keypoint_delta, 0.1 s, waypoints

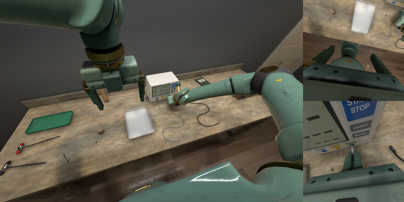R 135 531 499, -18 76 62, 96 0 29, 6. L -88 222 204, 0 100 0, 96 0 28, 110. Camera 1415, 0 74 68, 100 0 0

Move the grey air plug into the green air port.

R498497512505502499494502495 L500500500
